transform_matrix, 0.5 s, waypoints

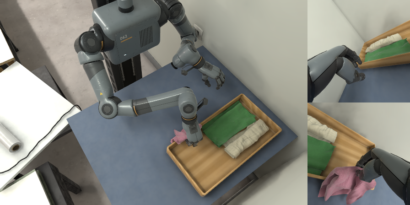R 605 -3 910, -18 4 -98, 96 -20 -19, 0, tips 15 45 121, 25 59 125, 6 60 125, -13 53 121. L 450 244 944, 27 17 -95, -79 -53 -32, 29, tips 16 -24 124, 26 -70 125, 6 -70 125, -15 -70 121. Base. Camera 863 -362 1938, -43 26 -87, 54 84 -1
right matrix: 0.202 0.962 -0.184 0.605 0.979 -0.199 0.039 -0.003 0.001 -0.188 -0.982 0.910; gripper: 0.000; thumb: 0.015 0.045 0.121; index: 0.025 0.059 0.125; middle: 0.006 0.060 0.125; ring: -0.013 0.053 0.121
left matrix: 0.552 -0.790 0.267 0.450 -0.834 -0.526 0.167 0.244 0.009 -0.315 -0.949 0.944; gripper: 0.029; thumb: 0.016 -0.024 0.124; index: 0.026 -0.070 0.125; middle: 0.006 -0.070 0.125; ring: -0.015 -0.070 0.121
base: 0.000 0.000 0.000

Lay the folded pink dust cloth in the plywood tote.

right matrix: 0.196 0.960 -0.198 0.611 0.981 -0.192 0.041 -0.003 0.001 -0.202 -0.979 0.904; thumb: 0.021 0.067 0.109; index: 0.023 0.041 0.117; middle: 0.006 0.050 0.120; ring: -0.013 0.054 0.121
left matrix: 0.552 -0.790 0.268 0.450 -0.834 -0.526 0.167 0.244 0.009 -0.315 -0.949 0.943; thumb: 0.017 -0.025 0.124
